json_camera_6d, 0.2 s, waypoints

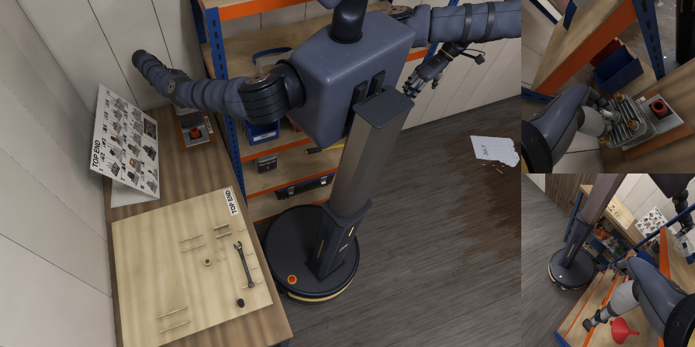R 613 -310 1250, 3 55 83, -88 41 -23, 96, tips 15 -12 123, 21 106 124, 4 106 125, -13 107 122, -28 104 102. L -317 -319 1361, 3 56 83, -95 28 -15, 7, tips 16 -32 124, 16 -62 124, 7 -45 62, -10 -43 56, -22 -41 51. Base. Camera 1135, -4 -55 -83
{"right": {"position": [0.613, -0.310, 1.250], "rotation": [0.469, 0.726, -0.503, -0.882, 0.408, -0.235], "gripper": 0.096, "thumb": [0.015, -0.012, 0.123], "index": [0.021, 0.106, 0.124], "middle": [0.004, 0.106, 0.125], "ring": [-0.013, 0.107, 0.122], "little": [-0.028, 0.104, 0.102]}, "left": {"position": [-0.317, -0.319, 1.361], "rotation": [0.322, 0.780, -0.537, -0.946, 0.285, -0.154], "gripper": 0.007, "thumb": [0.016, -0.032, 0.124], "index": [0.016, -0.062, 0.124], "middle": [0.007, -0.045, 0.062], "ring": [-0.010, -0.043, 0.056], "little": [-0.022, -0.041, 0.051]}, "base": [0.000, 0.000, 0.000]}

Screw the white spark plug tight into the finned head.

{"right": {"position": [0.613, -0.310, 1.251], "rotation": [0.469, 0.725, -0.503, -0.882, 0.408, -0.235], "gripper": 0.096, "thumb": [0.015, -0.012, 0.123], "index": [0.021, 0.106, 0.124], "middle": [0.004, 0.106, 0.125], "ring": [-0.013, 0.107, 0.122], "little": [-0.028, 0.104, 0.102]}, "left": {"position": [-0.317, -0.320, 1.362], "rotation": [0.318, 0.781, -0.537, -0.947, 0.281, -0.153], "gripper": 0.015, "thumb": [0.006, -0.023, 0.122], "index": [0.015, -0.066, 0.124], "middle": [0.006, -0.042, 0.062], "ring": [-0.010, -0.041, 0.057], "little": [-0.021, -0.039, 0.053]}, "base": [0.000, 0.000, 0.000]}
